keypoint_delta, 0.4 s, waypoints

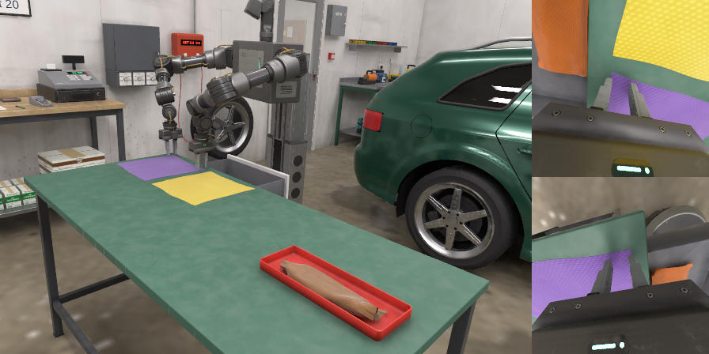R -456 566 2059, 4 100 -4, 73 0 69, 29. L -275 567 1856, -4 100 4, -72 0 -69, 29. Base. Camera 1389, 2 31 95, 100 -5 0

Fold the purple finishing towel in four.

R499511500504499502497499496 L500511500503500502497500496 B500500500
